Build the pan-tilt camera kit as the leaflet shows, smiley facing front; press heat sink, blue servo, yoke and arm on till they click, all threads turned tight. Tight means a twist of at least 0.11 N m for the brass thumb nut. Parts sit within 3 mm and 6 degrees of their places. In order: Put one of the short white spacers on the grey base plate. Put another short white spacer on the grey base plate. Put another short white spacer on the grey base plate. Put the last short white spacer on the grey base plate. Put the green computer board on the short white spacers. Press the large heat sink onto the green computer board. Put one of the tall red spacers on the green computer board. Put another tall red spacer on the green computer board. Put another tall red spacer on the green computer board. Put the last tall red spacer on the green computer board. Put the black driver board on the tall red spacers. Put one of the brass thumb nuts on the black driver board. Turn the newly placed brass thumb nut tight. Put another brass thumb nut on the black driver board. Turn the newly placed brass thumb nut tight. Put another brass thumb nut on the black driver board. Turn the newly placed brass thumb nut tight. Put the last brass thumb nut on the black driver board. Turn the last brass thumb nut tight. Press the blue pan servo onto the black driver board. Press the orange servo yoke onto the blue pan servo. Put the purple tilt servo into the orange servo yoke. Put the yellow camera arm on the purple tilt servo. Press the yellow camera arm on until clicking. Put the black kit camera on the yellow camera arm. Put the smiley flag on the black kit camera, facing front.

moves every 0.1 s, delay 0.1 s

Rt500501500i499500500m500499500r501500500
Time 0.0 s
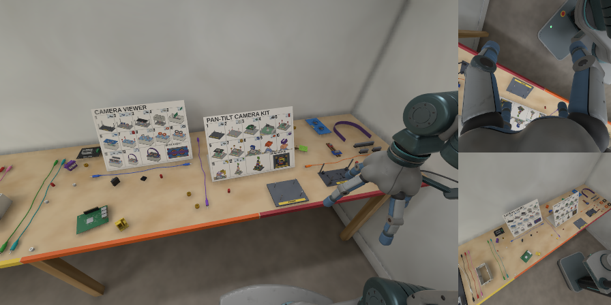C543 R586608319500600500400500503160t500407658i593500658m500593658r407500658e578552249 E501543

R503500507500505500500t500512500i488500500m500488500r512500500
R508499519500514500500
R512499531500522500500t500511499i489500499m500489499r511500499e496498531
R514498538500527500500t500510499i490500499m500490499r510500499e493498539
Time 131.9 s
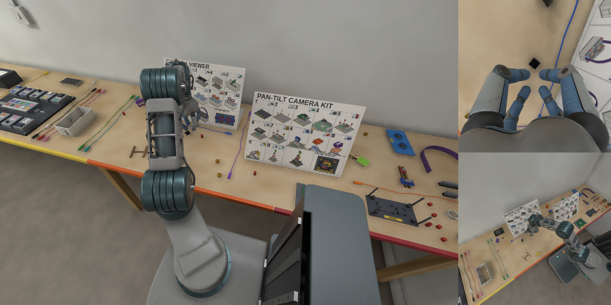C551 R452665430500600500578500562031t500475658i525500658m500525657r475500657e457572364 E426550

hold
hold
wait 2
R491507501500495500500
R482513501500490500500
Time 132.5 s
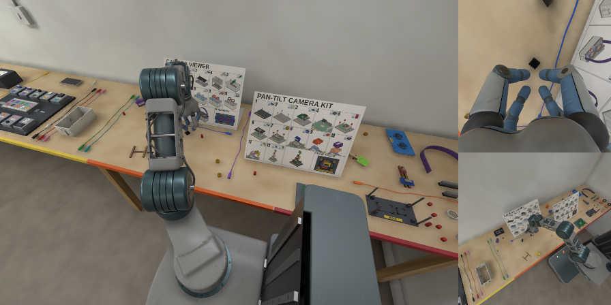C551 R452665430500600500578500563031t500475658i525500658m500525657r475500657e457571364 E426550

R481515501500492500500
R488513501
R495507501
hold
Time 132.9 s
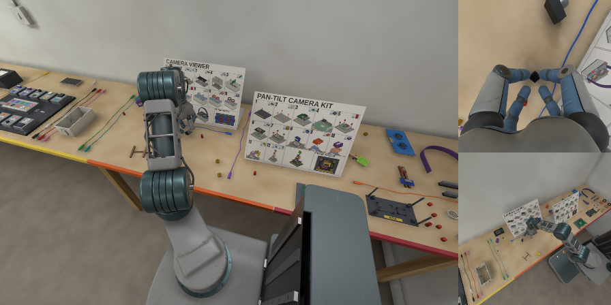C551 R446671431500600500572500569031t500475658i525500658m500525657r475500657e453575366 E426550

R500500500
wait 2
R500501500
R500503500
R500505500
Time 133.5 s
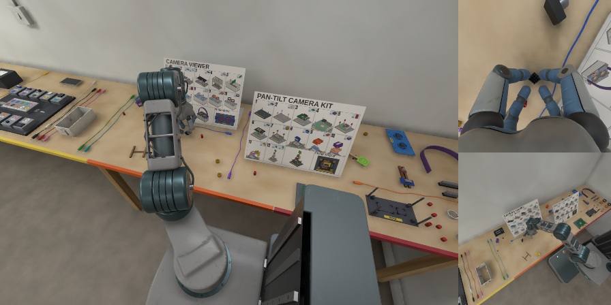C551 R446671431500600500572500569031t500475658i525500658m500525657r475500657e453575366 E426550

R500506500
R500506500
R500505500
R500505500
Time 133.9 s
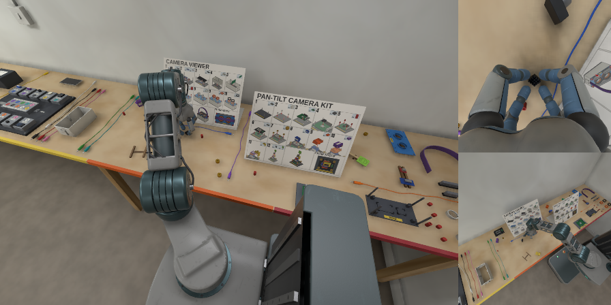C551 R446674431500600500572500569031t500475658i525500658m500525657r475500657e453576367 E426550

R500506499
R500505500
R500502500
R500500500
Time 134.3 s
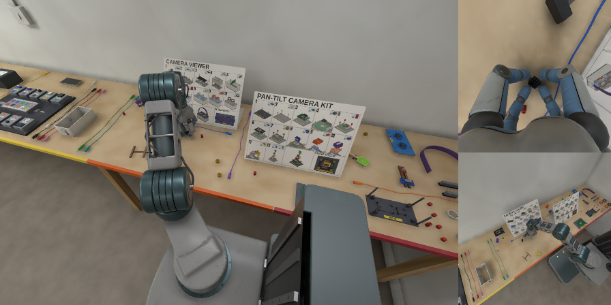C550 R446675431500600500572500569031t500475658i525500658m500525657r475500657e453577367 E426550

hold
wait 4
Rt500509500i492500500m500492500r508500500
R500501501t500512500i488500500m500488500r511500500
Rt500511500i488500500m500488500r512500500
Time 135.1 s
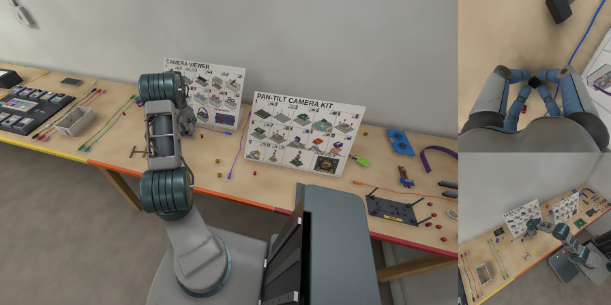C550 R446675431500600500572500569019t500482658i519500658m500520658r480500658e453577367 E426550

Rt500503498i495500498m500495498r504500498
Rt500505496i493500495m500492495r508500495
Ri492500494m500491494r509500494
Rr508500495
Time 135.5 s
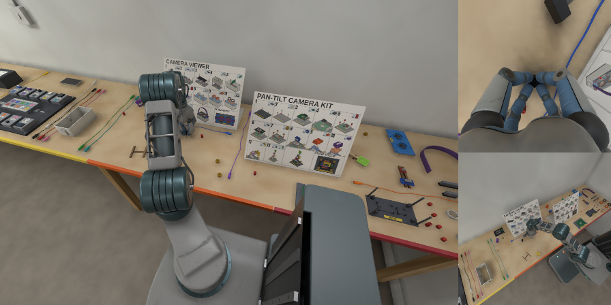C551 R446675431500600500572500569015t500483657i517500657m500518657r482500657e453577367 E426550

Ri493500496
Rm500492496
R500494499
R499481499
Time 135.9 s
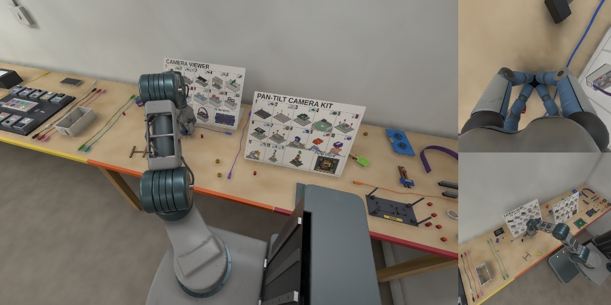C551 R446675431500600500572500569015t500483657i517500657m500518657r482500656e453577367 E426550

R502466498500502500500
R507455495500508500500
R517454488499515500500
R528460481499520500500
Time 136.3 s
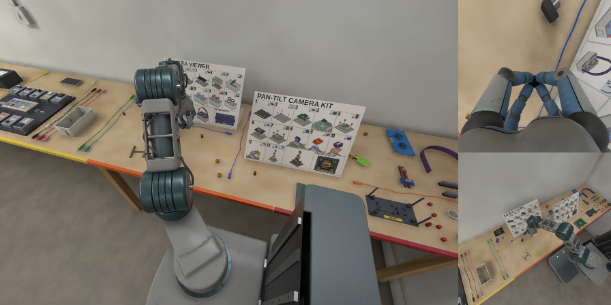C551 R449658428500600500579500561015t500483657i517500657m500518657r482500656e455569360 E426550

R537472474499523500500
R543484470499524499500
R547493468499524499500
R548498468500524500500
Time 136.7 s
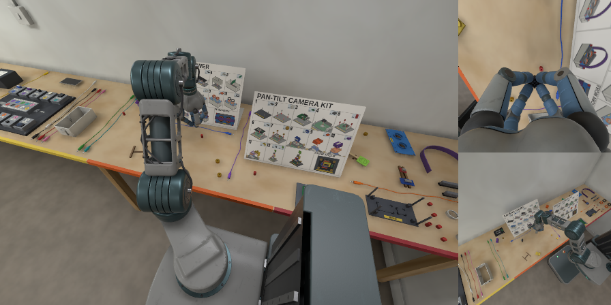C551 R463650418500600500594500535015t500483657i517500657m500518657r482500656e460561352 E426550

R549499467500525500500
R548499467499525499500
R547500467499524499500
R548500467499524500500
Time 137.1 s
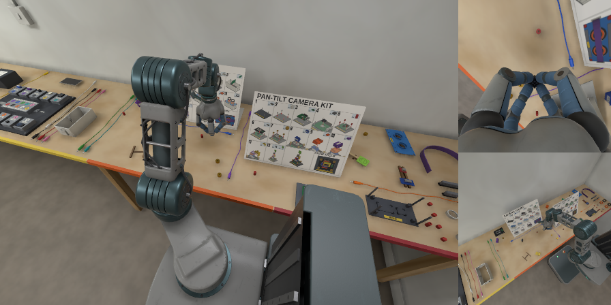C551 R484650404500600500600500500015t500483657i517500657m500518657r482500656e466555342 E426550

R548500468500524500500
R548500468499524499500
R547500468499524499500
R548499467500524500500
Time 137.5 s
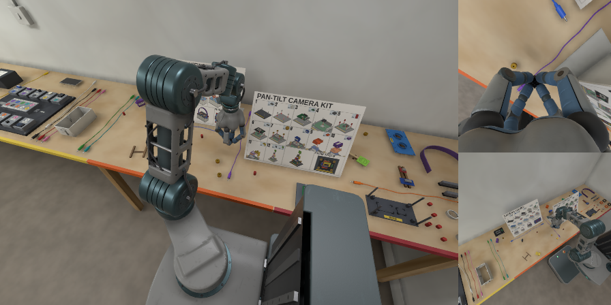C551 R506650389500600500592500461015t500483657i517500657m500518657r482500656e473552334 E426550

R548499467500524500500
R548499467499524500500
R547500468499524499500i494500498m499491496r507500497
R548500468499524499500
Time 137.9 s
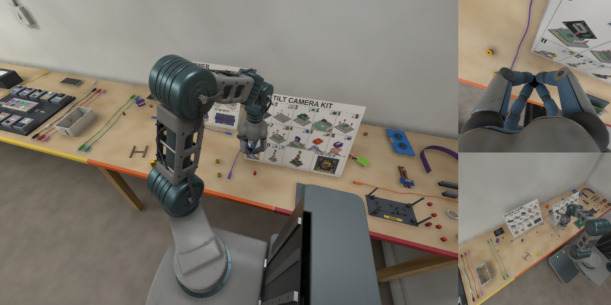C551 R524650377500600500576500435015t500483657i517500657m500518657r482500656e479551331 E426550

R548500467500524499500
R548499467500524500500
R547499468500524500500
R548500468500524500500
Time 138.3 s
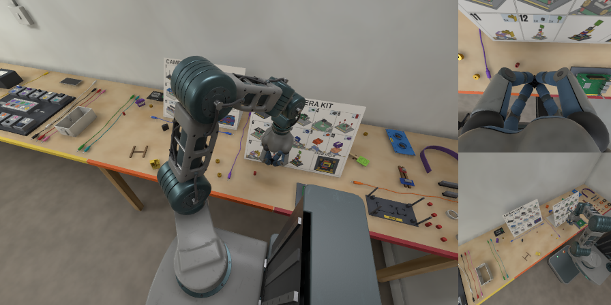C551 R546649361500600500545500411015t500483657i517500657m500518657r482500657e491552329 E426550

R548500468500524499500
R548500467499525499500
R547500467499524499500
R547502468500524500500
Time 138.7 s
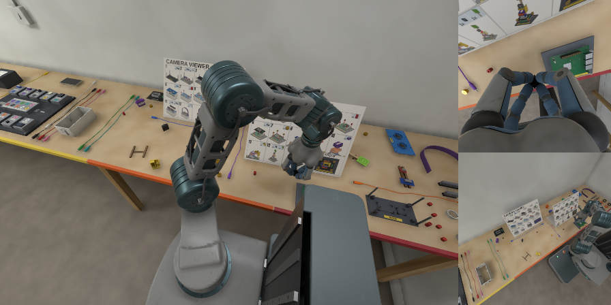C551 R564649349500600499515499401015t500483657i517500657m500518657r482500657e501553328 E426550

R543506471500522499500i493500497m499491496
R537513475500520499500m499491496
R524519483500517499500m499491496
R512523492500513499500m499491496
